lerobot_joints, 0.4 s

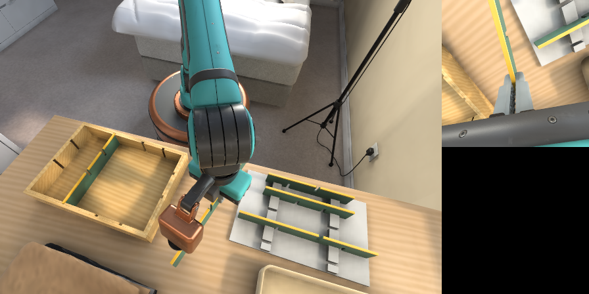R joints -15 13 89 1 77 41, 763 191 133, 1 2 -100, 45 90 2, 4. Camera 950 201 616, -55 -4 -84, -11 99 3
{"j1.pos": -15.0, "j2.pos": 12.9, "j3.pos": 89.1, "j4.pos": 0.8, "j5.pos": 77.2, "j6.pos": 41.2, "grip.pos": 4}

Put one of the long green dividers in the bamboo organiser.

{"j1.pos": -6.1, "j2.pos": 6.7, "j3.pos": 97.0, "j4.pos": 0.9, "j5.pos": 75.7, "j6.pos": -9.3, "grip.pos": 0}
